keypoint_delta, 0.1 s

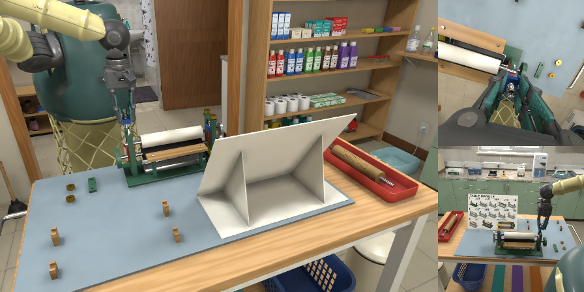R -290 350 883, -1 100 0, -91 -1 -40, 24. Base. Camera 1439, 0 46 89, 100 0 0

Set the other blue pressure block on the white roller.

R501504500491499495508499503
